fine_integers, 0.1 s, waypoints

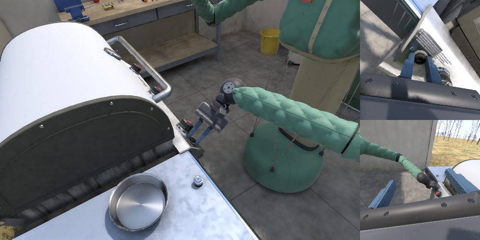R 495 -252 1247, 27 96 -7, 92 -23 32, 110. L 788 100 885, 76 0 -64, 36 -83 43, 25. Camera 1035 540 1456, -30 -66 -69, -87 49 -9
49497,-25172,124674,-13187,-14012,-15876,11000,78821,9986,88519,25320,7643,11754,2491

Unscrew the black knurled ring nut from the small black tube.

49493,-25129,124659,-13188,-14024,-15879,11000,78777,9921,88425,21337,13093,9966,0
